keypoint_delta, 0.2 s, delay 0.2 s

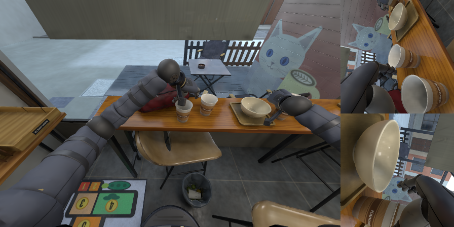R 568 381 444, 82 53 22, -26 0 97, 96, tips 15 -12 123, 21 105 124, 4 106 126, -13 107 122, -28 105 102. L 74 342 447, -13 90 41, -95 0 -30, 96, tips 15 12 123, 21 -106 124, 4 -106 125, -13 -107 122, -28 -104 102. Base. Head 0 45. Camera 1494, 0 71 71, 100 0 0

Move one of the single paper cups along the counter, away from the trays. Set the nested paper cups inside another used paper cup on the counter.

R544512514500500501499500501t500500500i500500500m500500500r500500500l500500500 L498533501500500501501500501t500500500m500500500r500500500l500499500 B500500500
